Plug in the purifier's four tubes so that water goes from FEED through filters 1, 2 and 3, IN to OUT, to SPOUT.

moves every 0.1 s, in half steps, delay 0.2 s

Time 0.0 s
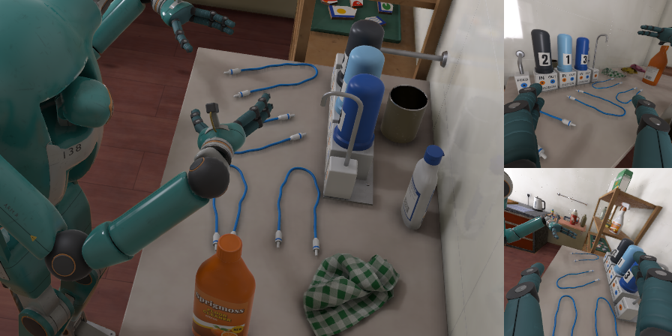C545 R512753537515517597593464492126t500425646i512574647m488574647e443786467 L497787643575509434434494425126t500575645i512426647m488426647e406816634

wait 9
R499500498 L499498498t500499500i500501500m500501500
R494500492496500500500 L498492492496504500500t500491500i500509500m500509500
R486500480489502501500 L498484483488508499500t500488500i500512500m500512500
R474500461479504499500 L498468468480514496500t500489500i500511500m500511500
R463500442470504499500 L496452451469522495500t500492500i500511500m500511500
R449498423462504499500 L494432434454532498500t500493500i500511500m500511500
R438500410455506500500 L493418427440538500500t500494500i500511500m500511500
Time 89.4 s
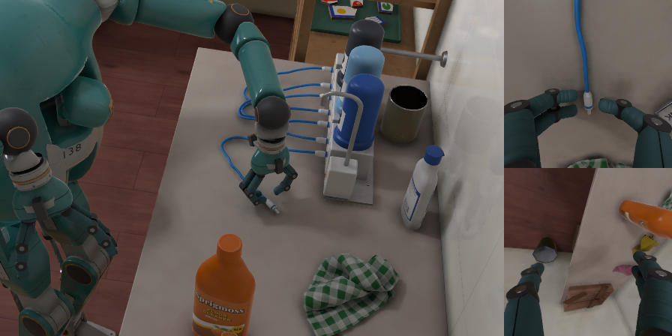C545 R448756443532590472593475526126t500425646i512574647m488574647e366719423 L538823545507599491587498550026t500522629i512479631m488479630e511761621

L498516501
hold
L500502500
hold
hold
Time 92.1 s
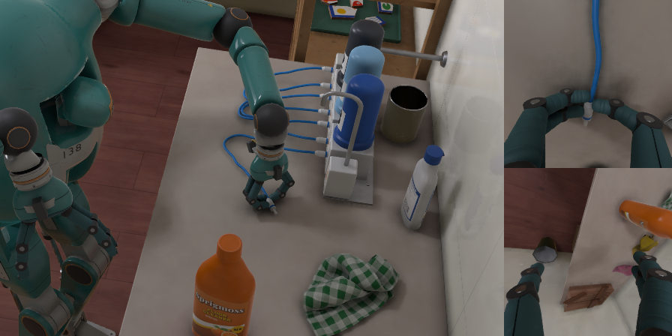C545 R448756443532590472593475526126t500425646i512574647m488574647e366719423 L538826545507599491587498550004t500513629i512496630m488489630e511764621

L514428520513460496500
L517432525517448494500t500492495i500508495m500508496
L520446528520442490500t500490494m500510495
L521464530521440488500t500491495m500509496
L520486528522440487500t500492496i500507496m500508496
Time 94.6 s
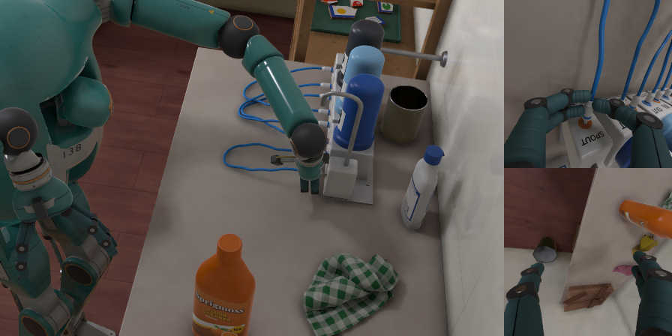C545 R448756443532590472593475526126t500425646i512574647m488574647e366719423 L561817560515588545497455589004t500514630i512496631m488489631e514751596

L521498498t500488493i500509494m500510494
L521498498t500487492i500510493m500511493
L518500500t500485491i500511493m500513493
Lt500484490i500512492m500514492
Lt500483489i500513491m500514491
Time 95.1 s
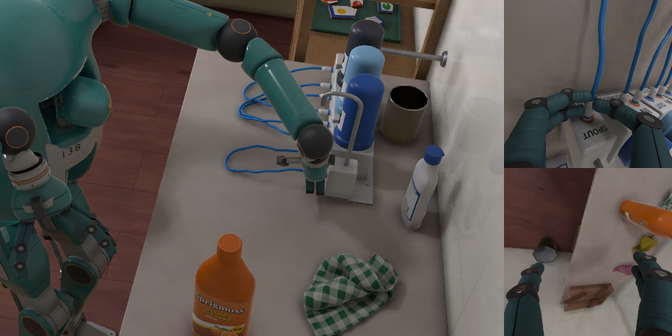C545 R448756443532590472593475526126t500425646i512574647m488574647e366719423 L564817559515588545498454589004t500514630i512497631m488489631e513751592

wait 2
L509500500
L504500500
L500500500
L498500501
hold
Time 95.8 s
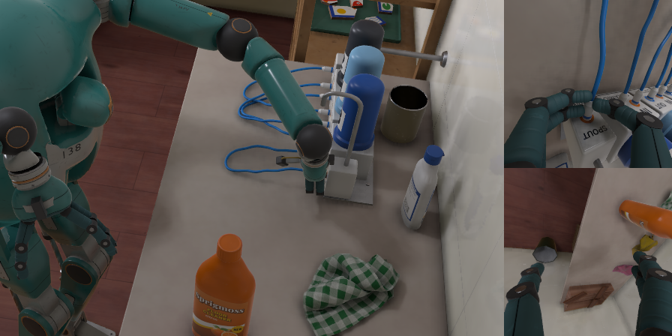C545 R448756443532590472593475526126t500425646i512574647m488574647e366719423 L564817559516588545498455589003t500514630i512497631m488489631e514751593

Lt500485490i500512492m500514492
Lt500488493i500509495m500511494
hold
Li500509494
L502500499t500492495i500504496m500507495
L504500498t500500499i500493499m500499498
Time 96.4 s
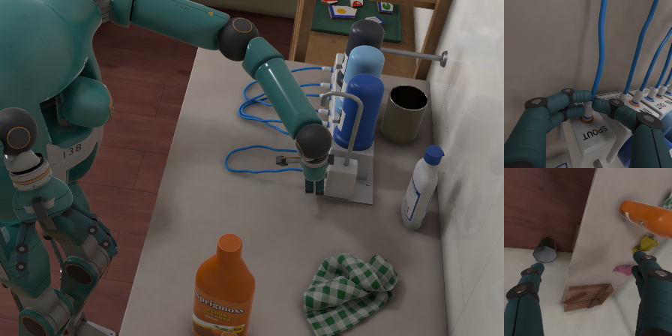C545 R448756443532590472593475526126t500425646i512574647m488574647e366719423 L564817559516588545498455589003t500513630i512497631m488489632e514751593

Lt500506501i500486500m500493499
L502500499t500507501i500486500m500492500
Lm500493500
Lt500503499i500496500m500497500
Lt500500499
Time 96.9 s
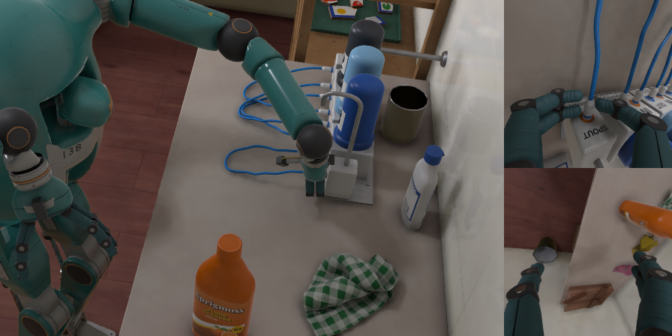C545 R448756443532590472593475526126t500425646i512574647m488574647e366719423 L564817559516588545498455589019t500519631i512484631m488483631e514751593

hold
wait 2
L496490495
L488478490497500499500
L473462482488502495500
L459452480478504491500
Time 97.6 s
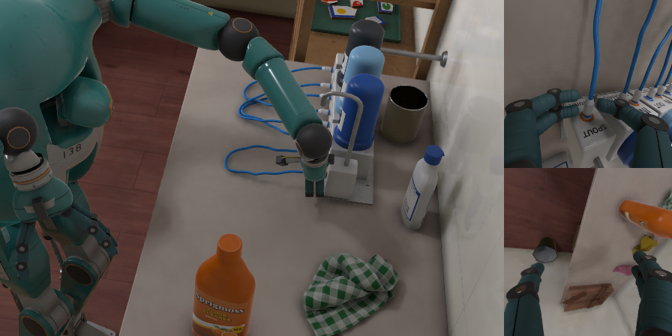C545 R448756443532590472593475526126t500425646i512574647m488574647e366719423 L564816559516588545498455589021t500520630i512481631m488481631e514751593

L452454484464506486500
L448466490456508484500
L440468491453508481500e491490614
L429464491447510479500e481490616
L415458486446510482500e475492608
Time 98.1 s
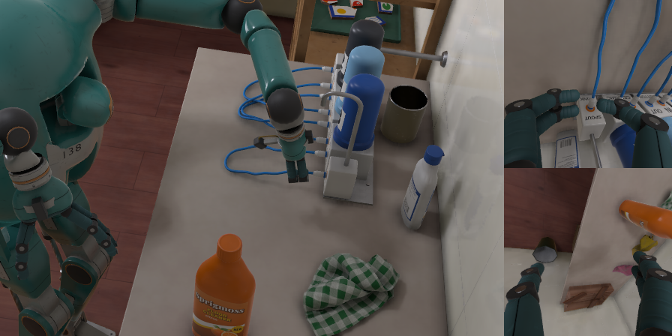C545 R448756443532590472593475526126t500425646i512574647m488574647e366719423 L554806554527594522498478597021t500520630i512481631m488481631e515747612

L400452482454508489500
L391446478467506496500
L387444475479506502500
L389444474487504509500
L392444475490504512500
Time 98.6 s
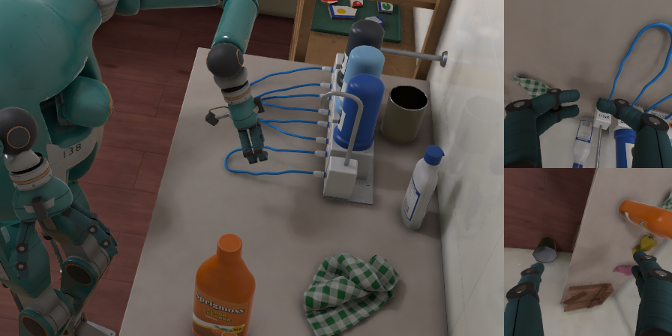C545 R448756443532590472593475526126t500425646i512574647m488574647e366719423 L527792549540589479505521598021t500520630i512481631m488481631e510744635

L397448477492504511500
L412458481493504508500
L432466484495502507500
L457478490496502506500
L477486494
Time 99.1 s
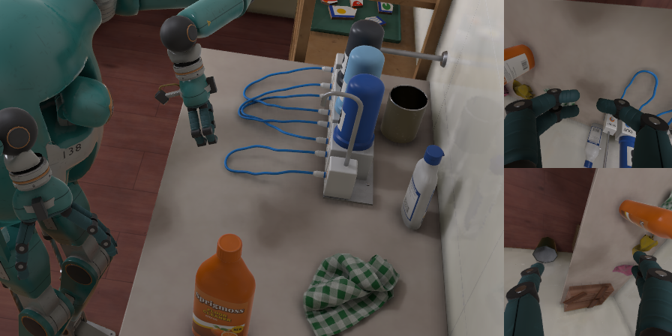C545 R448756443532590472593475526126t500425646i512574647m488574647e366719423 L501779543532589469507530595021t500520630i512481631m488481631e513740628

L489494496
hold
hold
hold
hold
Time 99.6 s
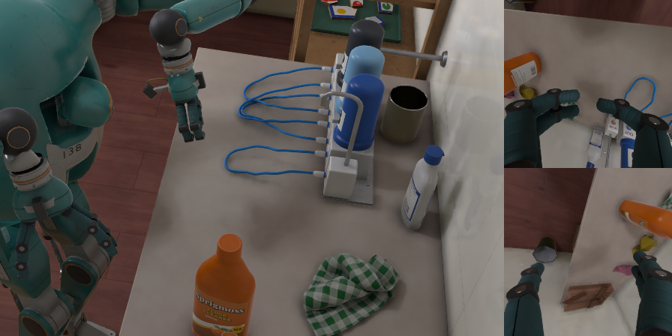C545 R448756443532590472593475526126t500425646i512574647m488574647e366719423 L496776542530590468506531595021t500520630i512481631m488481631e514738624

hold
hold
hold
hold
hold
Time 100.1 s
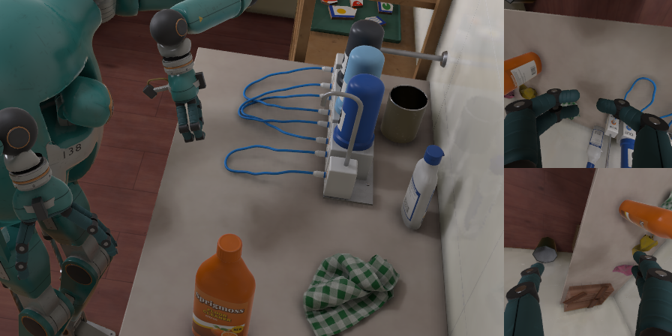C545 R448756443532590472593475526126t500425646i512574647m488574647e366719423 L496776542530590468506531595021t500520630i512481631m488481631e514738625

done
